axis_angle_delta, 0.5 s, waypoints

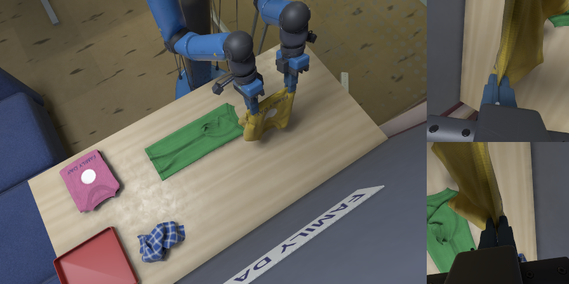R 505 -112 292, 46 6 -88, 89 1 46, 6. L 504 39 292, 46 -6 -88, -89 -1 -46, 5. Base. Camera 718 -386 993, -25 15 -96, 51 86 0

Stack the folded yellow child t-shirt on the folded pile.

right position: 0.0 -0.1 0.0; rotation: 0.71 -0.70 0.03 0.1
left position: 0.0 -0.1 0.0; rotation: 0.49 -0.87 0.05 0.2; gripper: 0.0
base: -0.6 -9.3 0.0
